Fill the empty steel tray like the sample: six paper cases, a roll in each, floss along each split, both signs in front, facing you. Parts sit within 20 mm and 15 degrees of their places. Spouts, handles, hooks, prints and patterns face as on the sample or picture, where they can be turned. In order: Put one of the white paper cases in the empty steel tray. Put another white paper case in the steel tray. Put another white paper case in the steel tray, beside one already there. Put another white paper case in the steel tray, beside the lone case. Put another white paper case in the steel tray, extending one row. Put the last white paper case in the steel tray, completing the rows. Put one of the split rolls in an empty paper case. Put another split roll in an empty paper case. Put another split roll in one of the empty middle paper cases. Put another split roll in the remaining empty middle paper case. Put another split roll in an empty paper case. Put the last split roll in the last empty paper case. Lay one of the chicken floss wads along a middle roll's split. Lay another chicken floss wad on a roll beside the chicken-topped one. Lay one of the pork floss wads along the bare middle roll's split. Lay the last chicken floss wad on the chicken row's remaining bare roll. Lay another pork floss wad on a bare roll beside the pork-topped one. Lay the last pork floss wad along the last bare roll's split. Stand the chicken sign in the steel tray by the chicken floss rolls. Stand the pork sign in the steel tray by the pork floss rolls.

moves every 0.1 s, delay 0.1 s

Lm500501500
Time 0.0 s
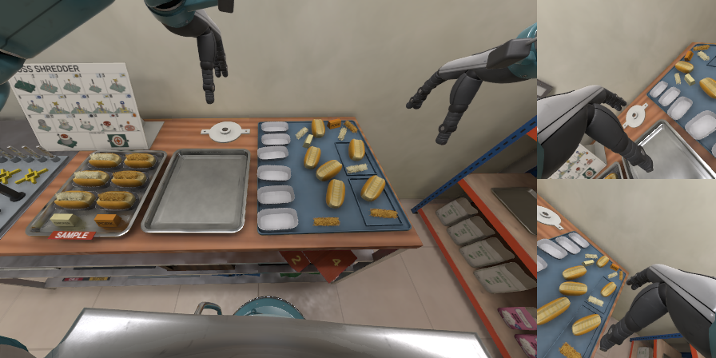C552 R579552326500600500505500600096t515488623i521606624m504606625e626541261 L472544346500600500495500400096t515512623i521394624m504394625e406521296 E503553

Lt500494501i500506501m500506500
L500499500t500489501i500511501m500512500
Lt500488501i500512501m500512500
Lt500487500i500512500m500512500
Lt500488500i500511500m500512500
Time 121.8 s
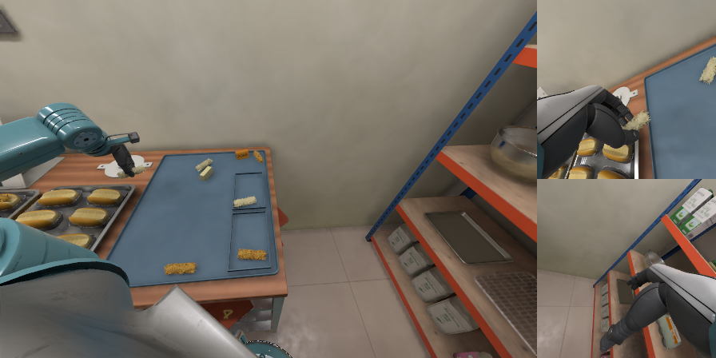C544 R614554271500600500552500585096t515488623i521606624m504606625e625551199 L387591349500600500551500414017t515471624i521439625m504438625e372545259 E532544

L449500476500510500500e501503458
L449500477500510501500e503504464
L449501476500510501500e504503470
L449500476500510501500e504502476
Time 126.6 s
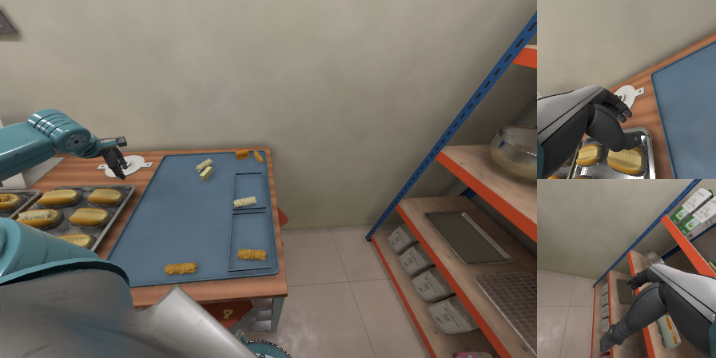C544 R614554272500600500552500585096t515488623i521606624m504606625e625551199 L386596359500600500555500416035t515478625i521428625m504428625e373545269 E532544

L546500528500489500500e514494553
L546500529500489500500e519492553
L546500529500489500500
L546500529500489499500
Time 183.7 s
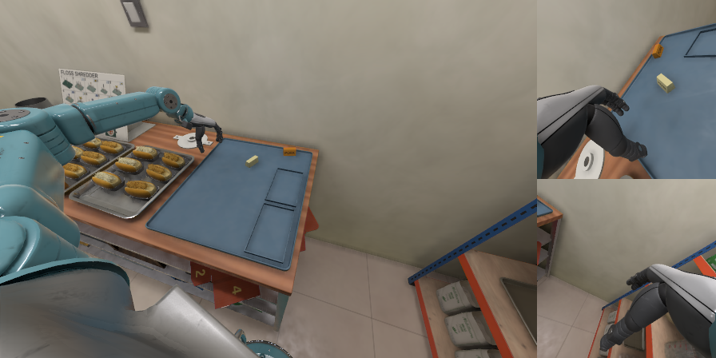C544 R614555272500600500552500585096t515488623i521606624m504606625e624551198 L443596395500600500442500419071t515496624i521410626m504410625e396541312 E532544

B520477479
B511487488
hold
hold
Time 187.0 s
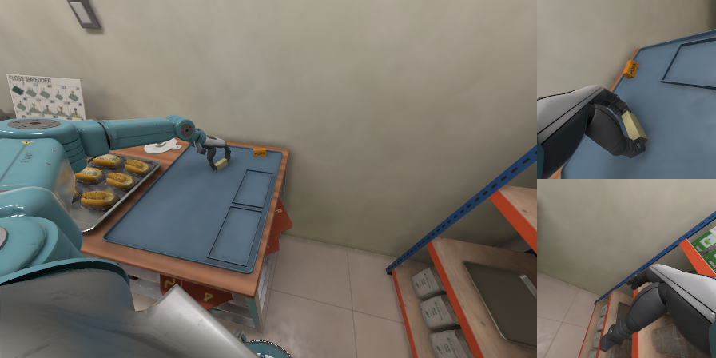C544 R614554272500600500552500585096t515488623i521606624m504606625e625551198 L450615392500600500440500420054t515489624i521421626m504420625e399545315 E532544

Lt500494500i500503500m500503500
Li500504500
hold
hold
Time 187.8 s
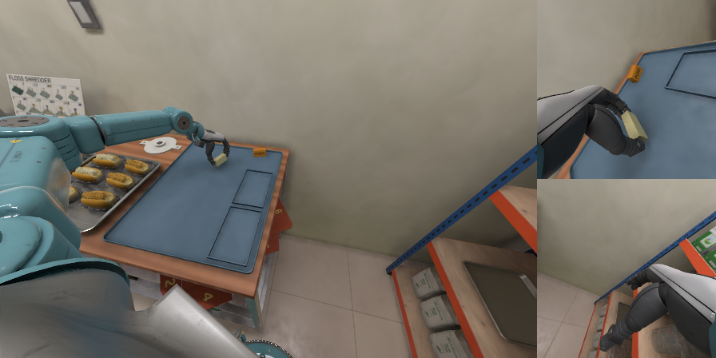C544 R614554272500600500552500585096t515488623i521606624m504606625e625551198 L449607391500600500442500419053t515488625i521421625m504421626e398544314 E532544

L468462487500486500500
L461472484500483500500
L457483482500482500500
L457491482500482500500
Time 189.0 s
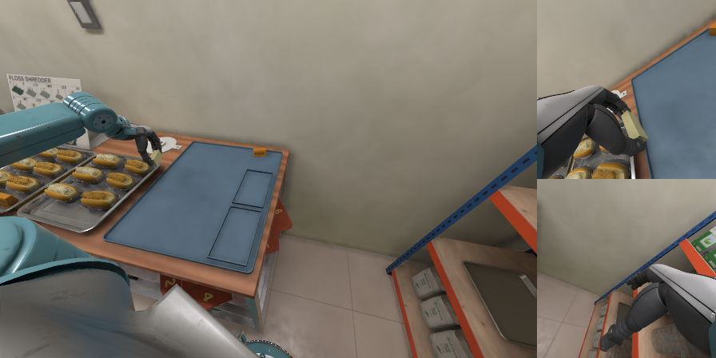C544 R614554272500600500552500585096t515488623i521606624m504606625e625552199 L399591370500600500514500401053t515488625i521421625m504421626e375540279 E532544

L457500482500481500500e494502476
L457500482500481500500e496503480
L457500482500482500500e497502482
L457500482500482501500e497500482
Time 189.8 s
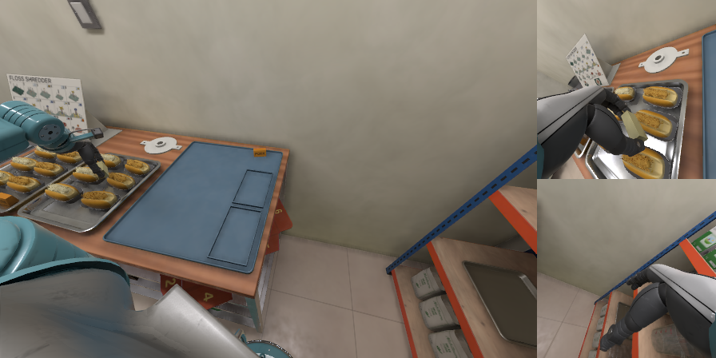C544 R615555272500600500552500585096t515488623i521606624m504606625e625552198 L363592355500600500564500423053t515488625i521421625m504421626e372541263 E532544

L457501482499481501500e500500493
L458500482500482501500
L457503482500482501500
L457506482500481500500
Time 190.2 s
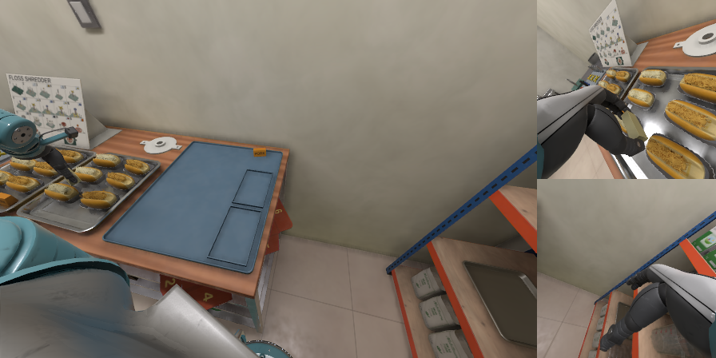C544 R614554272500600500552500585096t515488623i521606624m504606625e625551198 L342592346500600500584500446053t515488625i521421625m504421626e372540259 E532544

L457513482500481500500
L459517483500482501500
L464518485500484501500
L471516487500487501500
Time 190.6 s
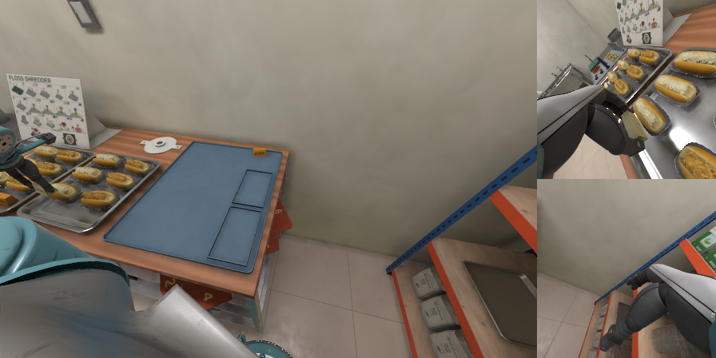C544 R614554272500600500552500585096t515488623i521606624m504606625e625551199 L327597339500600500594500467053t515488625i521421625m504421626e372541260 E532544

L483510493500493500500
hold
L500500500
L501500500500500501500
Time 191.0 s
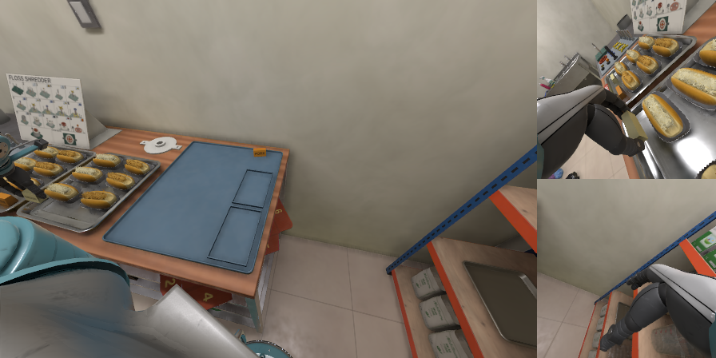C544 R614554272500600500552500585096t515488623i521606624m504606625e625551198 L321601337500600500597500476053t515488625i521421625m504421626e372542263 E532544

L500500499
hold
L500505500
L500515500500499500500e500508504
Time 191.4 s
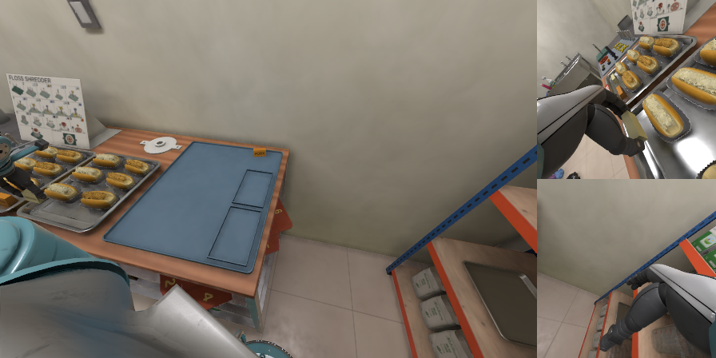C544 R614554272500600500552500585096t515488623i521606624m504606625e625551199 L321601336499600500597500476053t515488625i521421625m504421626e372542262 E532544

L500524500
L500527500
L500525500
L500519500
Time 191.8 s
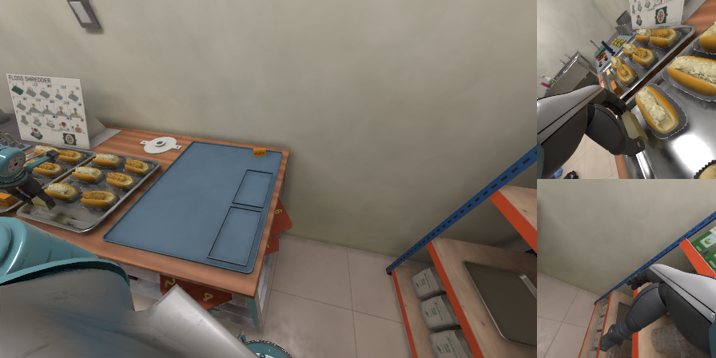C544 R614554272500600500552500585096t515488623i521606624m504606625e625551199 L321611336500600500597500477053t515488625i521421625m504421626e372545264 E532544

L500513500t500497500i500502500m500501500
L500506500t500499500i500501500m500501500
L500502500t500501500i500499500m500499500
Lt500502500i500498500m500498500
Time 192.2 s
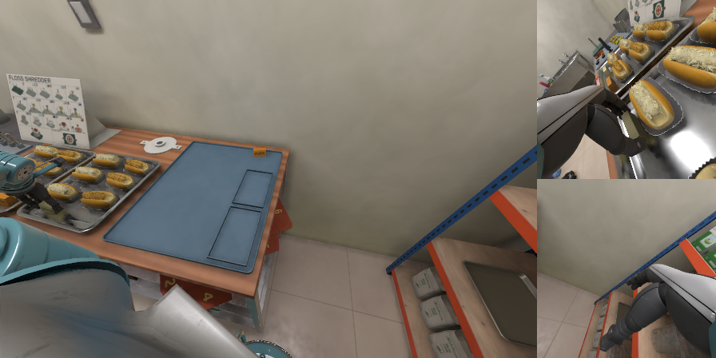C544 R614554272500600500552500585096t515488623i521606624m504606625e625551199 L321615336499600500597500477054t515489625i521420625m504420626e372546265 E532544

Lt500502500i500497500m500497500
Lt500503500i500497500m500497500
Li500496500m500495500
L500498500t500501500
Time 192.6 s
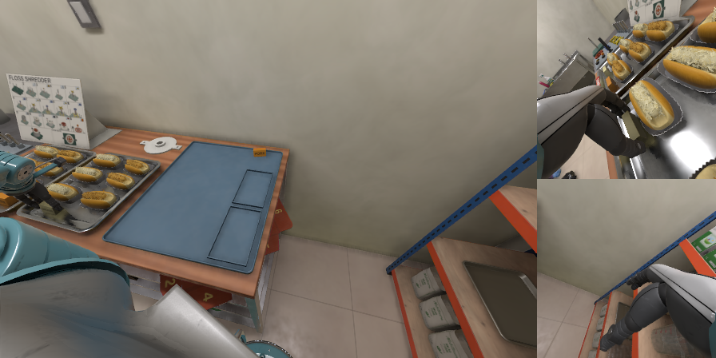C544 R614554272500600500552500585096t515488623i521606624m504606625e625551199 L321615336500600500597500477060t515491625i522417625m504417626e372546265 E532544

L501485500t500502500i500497500m500497500
L503471501t500497500i500503500m500504500
L513462506500503500500t500492500i500509500m500510500
L525460512500506500500t500489500i500511500m500511500
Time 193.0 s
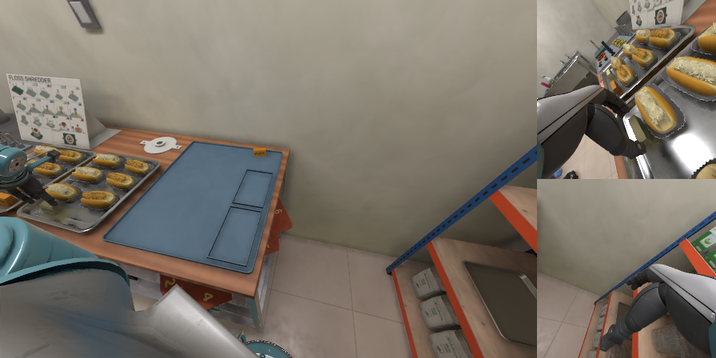C544 R614554272500600500552500585096t515488623i521606624m504606625e625551199 L322607337499600500597500477060t515491625i522416625m504416626e372544264 E532544

L537469517500508500500t500498500i500502500m500501499e499494498
L545481521499510500500t500495499i499503499m500502499e500498503
L549492524500511499500t500498500i500502500m500503500
L550498524500511499500t500496500i500503500m500504500
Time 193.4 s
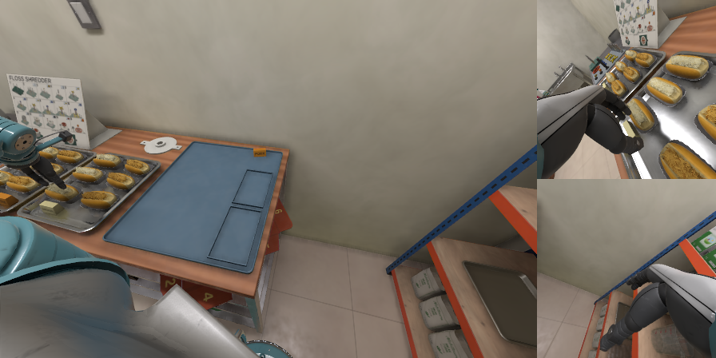C544 R614555272500600500552500585096t515488623i521606624m504606625e625552199 L338596345499600500593501464045t515483624i521424625m504423625e372541263 E532544

L551500524500511500500t500498500m500501500
L551500524500511500500t500495499i500504499m500501499
L551500524500511499500t500499500i500501500m500501500
L551500524500511499500e504502521
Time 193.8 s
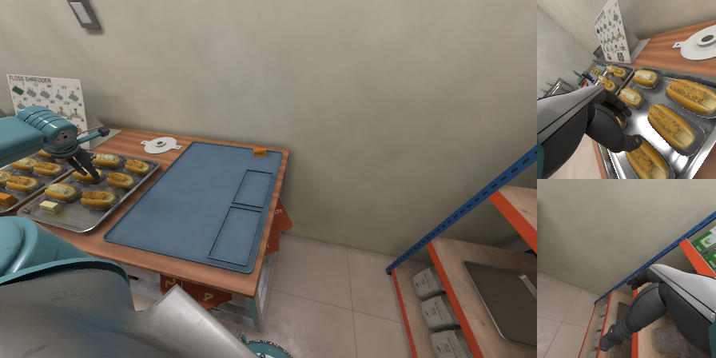C544 R614555272500600500552500585096t515488623i521606624m504606625e625552198 L360596355499600500586501450038t515479624i521427625m504426625e372540268 E532544

L551501524500511500500e506503525
L551500524500511500500i500499500e508501528
L551500523499511500500m500499500e509500528
L551499524500511499500
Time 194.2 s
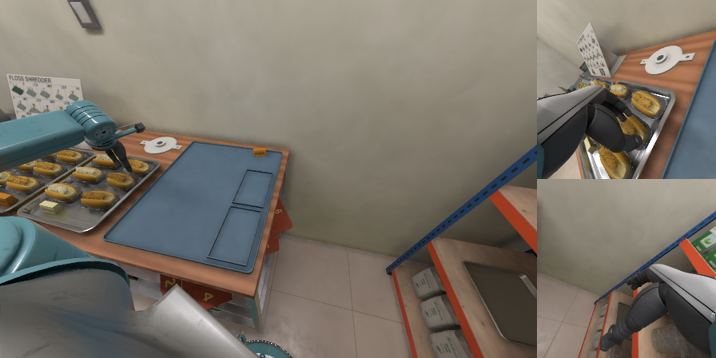C544 R614554272500600500552500585096t515488623i521606624m504606625e625551198 L381596365499600500577501436039t515480624i521426625m504426625e375541278 E532544

L551500524500511499500
L550501524500511500500
L551500524500511500500
L551500523500511499500
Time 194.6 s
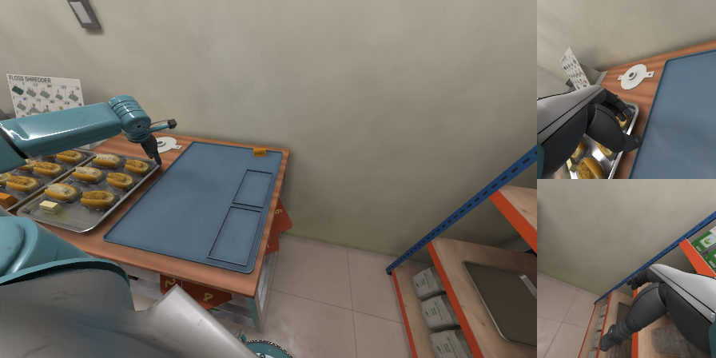C544 R614554272500600500552500585096t515488623i521606624m504606625e625551199 L403596375499600500566500425040t515480624i521426625m504426625e380540292 E532544

L551500523500511499500
L550500524500511500500
L551500524500511500500
L551500524500511500500
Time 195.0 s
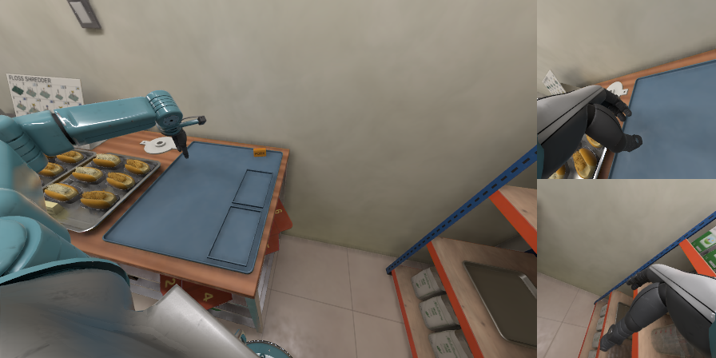C544 R614554272500600500552500585096t515488623i521606624m504606625e625551199 L427596386500600499551499414040t515480624i521426625m504425625e393541309 E532544

L551500523501511500500e531497528
L551500523501511500500
L550499524501511499500
L550500524500511499500
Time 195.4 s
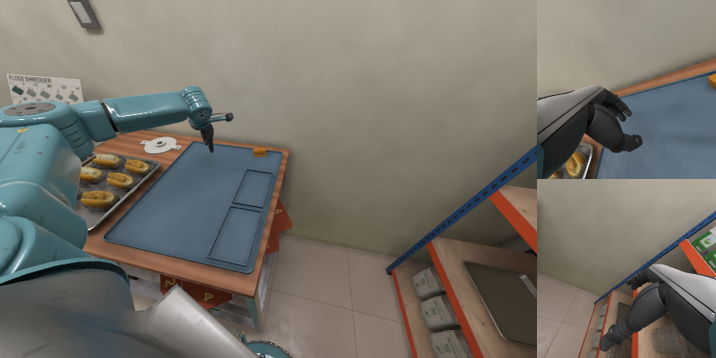C544 R614554272500600500552500585096t515488623i521606624m504606625e625552199 L448596396500600500537500407040t515480624i521426625m504425625e407540320 E532544

L551500524500511500500
L551500524500511500500
L550503523501511500500
L547506522501511500500e545502513
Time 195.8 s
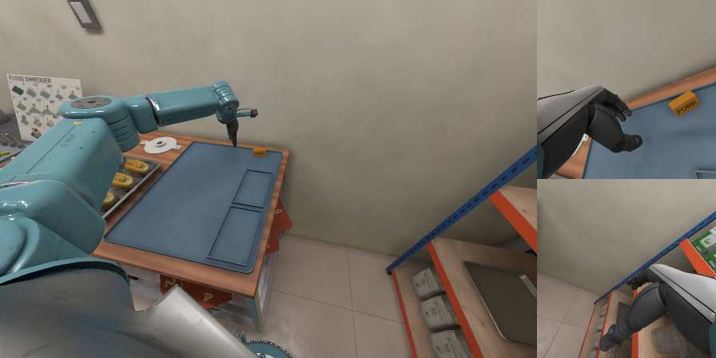C544 R614554272500600500552500585096t515488623i521606624m504606625e625552199 L467596405500600499524499403040t515480624i521426625m504425625e420541327 E532544

L540511519501509500500
L531512515501507500500
L517510508
L506504503
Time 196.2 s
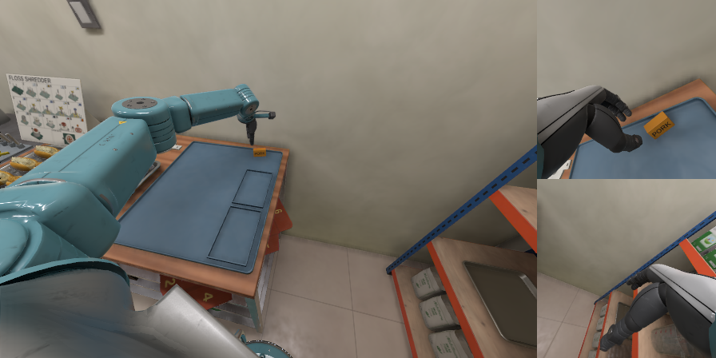C544 R614554272500600500552500585096t515488623i521606624m504606625e625551199 L482600412499600499512499401040t515480624i521426625m504425625e438543331 E532544

L500500500
L500500500500500499500
L499500500
hold
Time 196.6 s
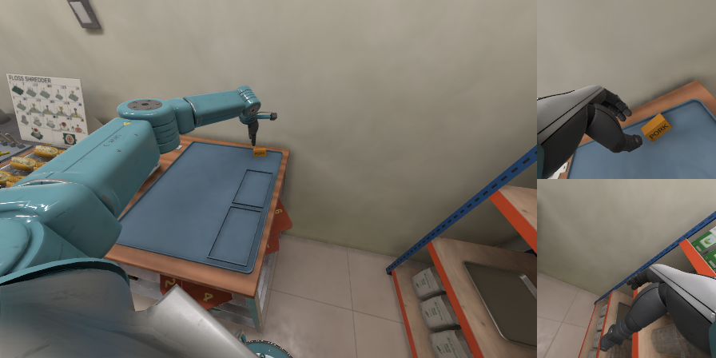C544 R614554272500600500552500585096t515488623i521606624m504606625e625551199 L483601413500600500512500401040t515480624i521426625m504425625e440544331 E532544

L505503500
L515508502500501500500
L518517502
L513527501
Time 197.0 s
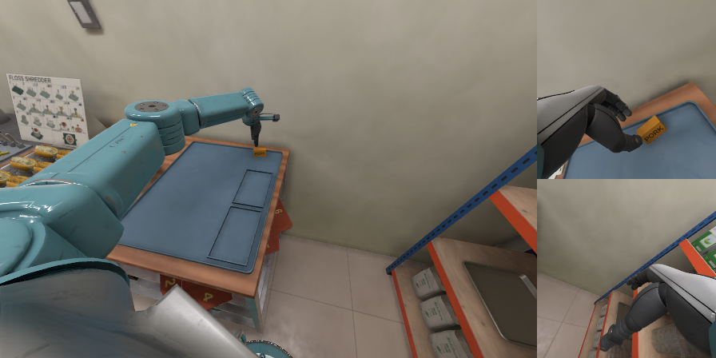C544 R614554272500600500552500585096t515488623i521606624m504606625e625551199 L487603413500600500511499401040t515480624i521426625m504425625e443545332 E532544

L505529501501500500500t500495500i500504500m500505500
L502525500
L501517500t500495500i500504500m500505500
Lt500496500i500504500m500505500
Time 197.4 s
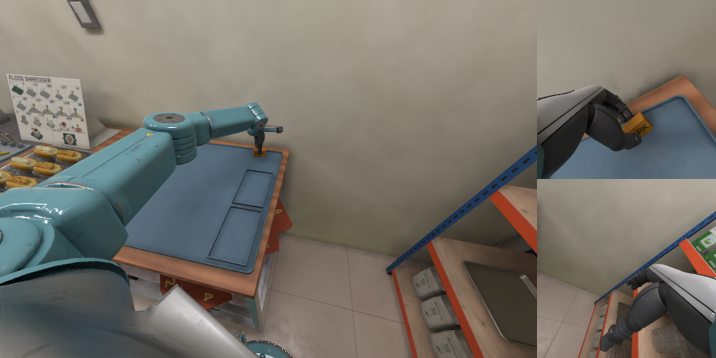C544 R614554272500600500552500585096t515488623i521606624m504606625e625551198 L489614413500600500511500401032t515476624i521429625m504430625e448550331 E532544

Lt500496500i500504500m500505500
Lt500496500i500504500m500505500
L499500500t500496500i500504500m500505500
Lt500495500i500504500m500505500
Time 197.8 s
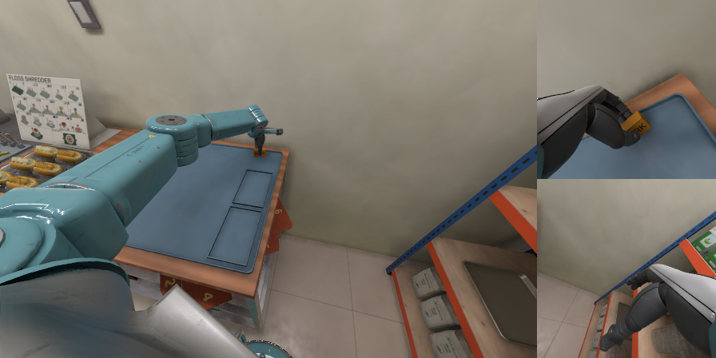C544 R614554272500600500552500585096t515488623i521606624m504606625e625551199 L489615413500600500511500401021t515471625i521435625m504436625e449551331 E532544

Li500504500m500505500
Lt500501500i500504500m500500499
Lt500496499i500501500m500502499
Lt500493498i500502499
L499501500i500501499
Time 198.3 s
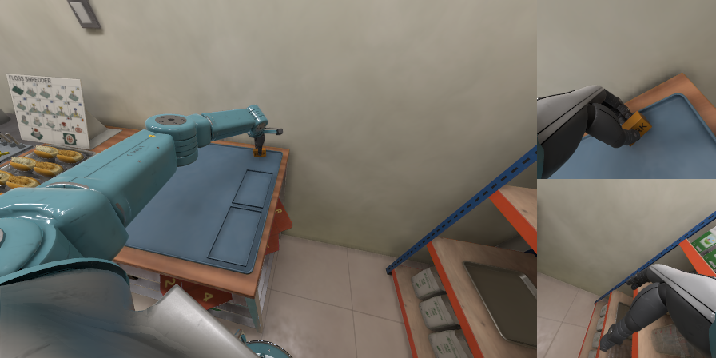C544 R614554272500600500552500585096t515488623i521606624m504606625e625551199 L489615413500600500511500401019t515472625i521437626m504438625e449551331 E532544

Lt500493498i500503499m500503499
hold
hold
L499485499
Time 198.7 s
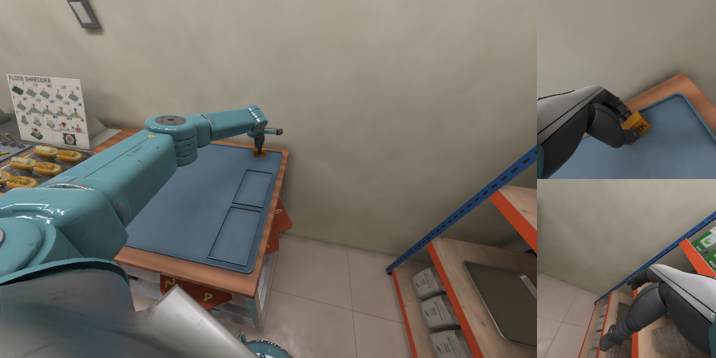C544 R614554272500600500552500585096t515488623i521606624m504606625e625551199 L489615413500600500511500401018t516470624i521437625m504438626e449552331 E532544

L497470498
L490458494500501500500e475475501
L481456488500502500500
L469462482500502500500
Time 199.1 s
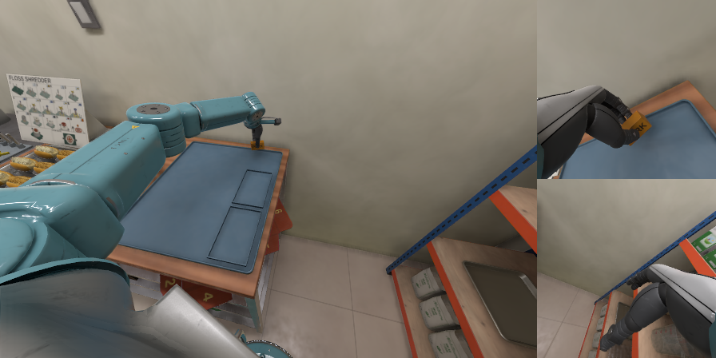C544 R614555272500600500552500585096t515488623i521606624m504606625e625552199 L486602412500600501510501400018t516470624i521437625m504438626e443546331 E532544

L462472477499503500500
L456483473499503500500
L454491471499503500500
L453496470500503500500
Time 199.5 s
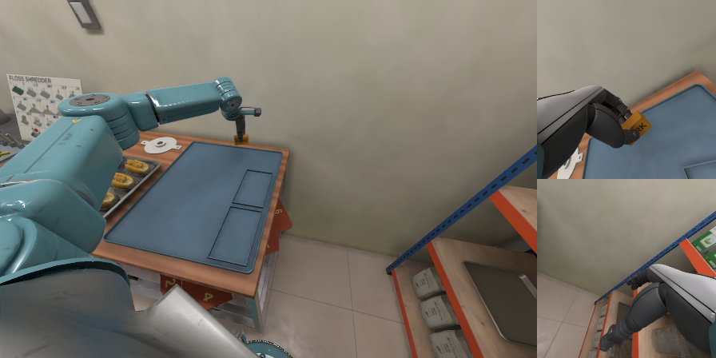C544 R615555272500600500552500585096t515488623i521606624m504606625e625552198 L470592401500600501506501400018t516470624i521437625m504438626e421540327 E532544

L453499471500504500500
L452501471499504500500
L452501471499504500500
L453500470499503500500
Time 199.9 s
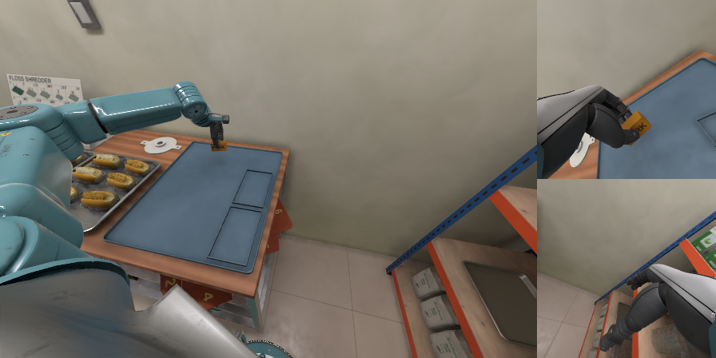C544 R615555272500600500552500585096t515488623i521606624m504606625e625552198 L450591389500600501500501400018t516470624i521437625m504438626e399540315 E532544

L453500470499503500500
L453500471499504500500
L453500471499504500500e471503455
L453500471499503500500e475504455
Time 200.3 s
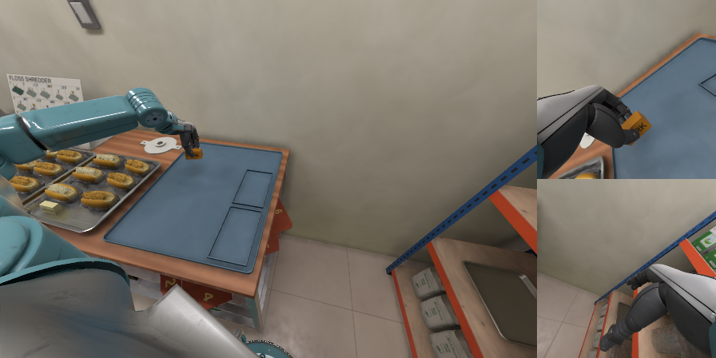C544 R614554272500600500552500585096t515488623i521606624m504606625e625551198 L430591376500600500495500400018t516470624i521437625m504438626e384540297 E532544

L453501471500503500500e479505453
L453499471500503500500e483504453
L452501470499503500500
L454500471499504500500
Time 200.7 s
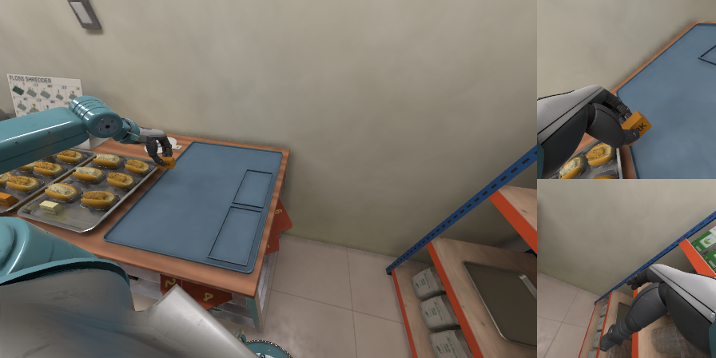C544 R614554272500600500552500585096t515488623i521606624m504606625e625551199 L408591362500600500490500400018t516470624i521437625m504438626e373542273 E532544

L453500471500504500500
L452500470500503500500e496502459
L453500471500503500500e499507464
L453500471499504500500
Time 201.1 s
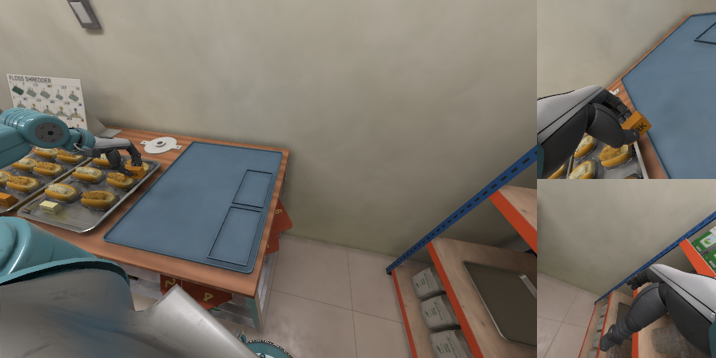C544 R615555272500600500552500585096t515488623i521606624m504606625e625552199 L390591352500600501486501401018t516470624i521437625m504438626e372542259 E532544

L453501471499504501500
L453503471500503501500
L454507471500503500500e504512478
L455512472500504500500
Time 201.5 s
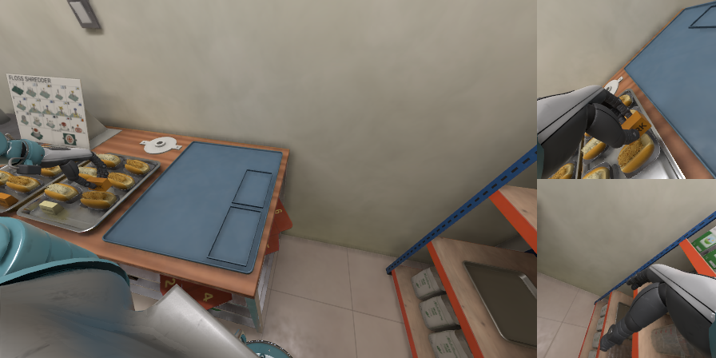C544 R614554272500600500552500585096t515488623i521606624m504606625e625551199 L371592339500600500481500402018t515470624i521437625m504438626e372545246 E532544

L458517474
L464519478499503501500
L472517483
L485511490
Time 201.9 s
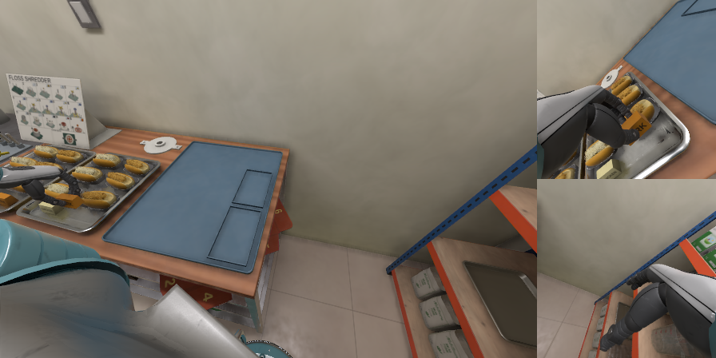C544 R614554272500600500552500585096t515488623i521606624m504606625e625551199 L353600328500600500476500403018t516470624i521437625m504438626e374551241 E532544

hold
hold
hold
hold
hold
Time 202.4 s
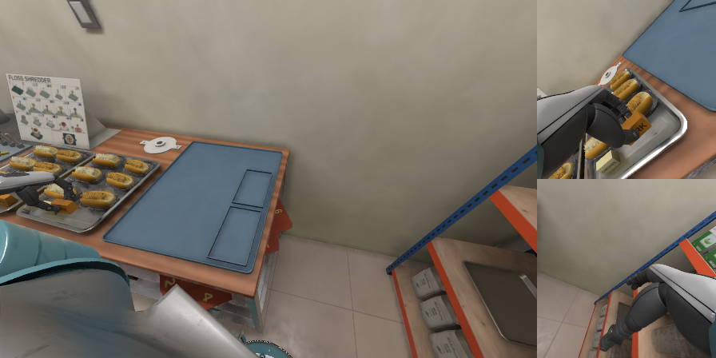C544 R614554272500600500552500585096t515488623i521606624m504606625e625551199 L352601327500600500476500403018t515470624i521437625m504438626e374551240 E532544

hold
L500499501
hold
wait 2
L499510500
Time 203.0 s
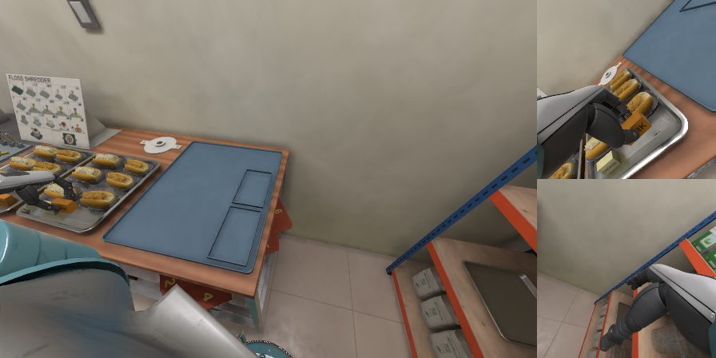C544 R614554272500600500552500585096t515488623i521606624m504606625e625551199 L352600327500600500476500403018t515470624i521437625m504438626e374551241 E532544

L499521500
L500527501
L500527501
L500522500500501500500
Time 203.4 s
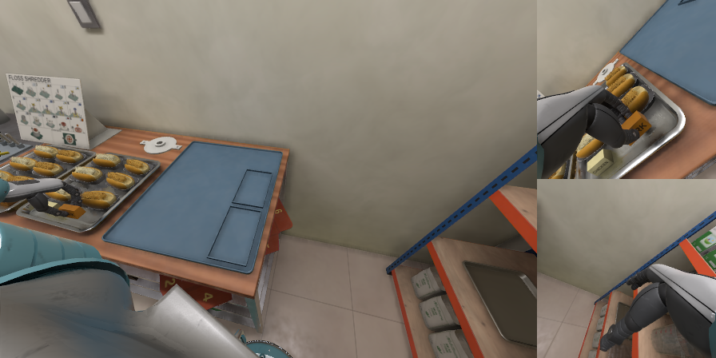C544 R614554272500600500552500585096t515488623i521606624m504606625e625551199 L352610327500600500476500403018t515470624i521437625m504438626e375556242 E532544

L500517500t500496499
L500510500t500499500i500501500m500501500
L500504500t500501500i500499500m500499500
Lt500501500i500498500m500498500
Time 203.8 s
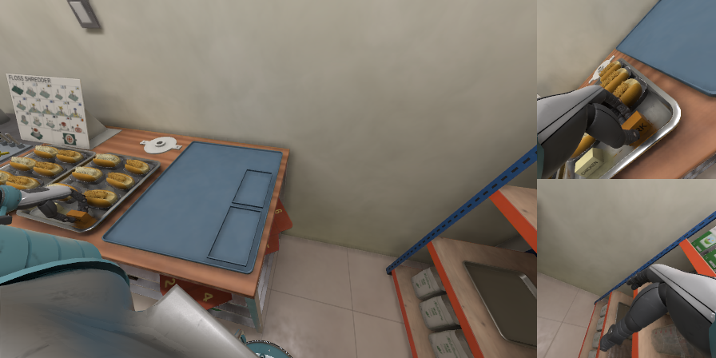C544 R614554272500600500552500585096t515488623i521606624m504606625e625551199 L351615327500600500476500403019t516471625i521437625m504438626e375558242 E532544

Lt500501500i500497500m500497500
L500501500t500502500i500497500m500496500
Lt500503500i500496500m500494501
Li500498500m500493501
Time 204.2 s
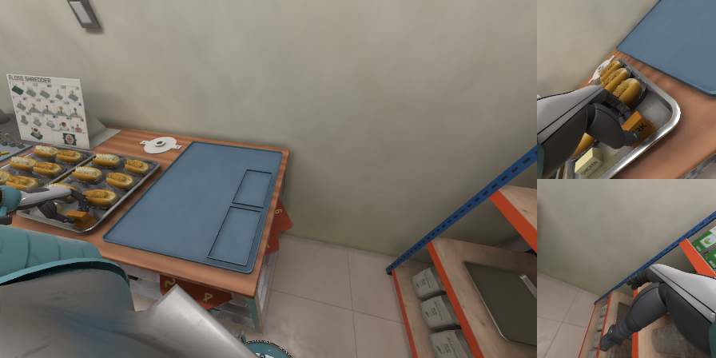C544 R614554272500600500552500585096t515488623i521606624m504606625e625551199 L351615327500600500476500403025t515474625i522433625m504436625e375558242 E532544

hold
Lm500495501
Lm500497500
hold
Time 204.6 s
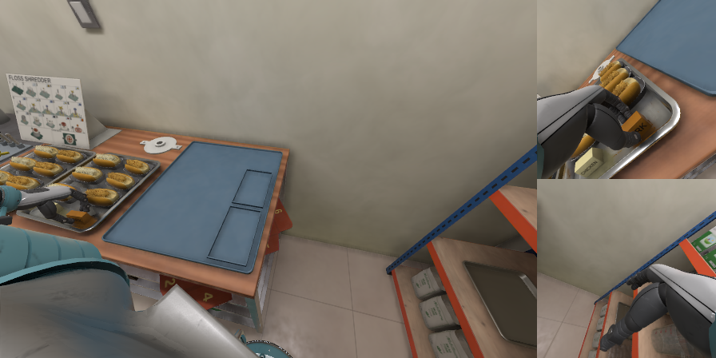C544 R614554272500600500552500585096t515488623i521606624m504606625e625551199 L351615327500600500476500403029t515475625i522432625m504430626e375558242 E532544

hold
hold
L500487500t500502500i500498500m500497501
L499472500m500497500
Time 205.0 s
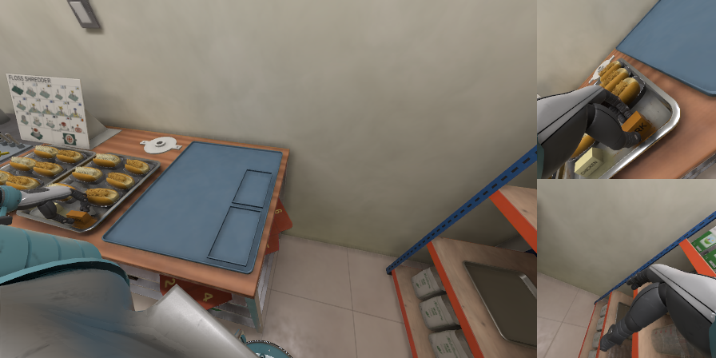C544 R614554272500600500552500585096t515488623i521606624m504606625e625551199 L352615327500600500476500403029t515475625i522432625m504430625e375558242 E532544

L499460499m500499500
L500455499t500502500i500498500
L500454497t500507500i500492500m500495500
L499455494t500513500i500487500m500489500
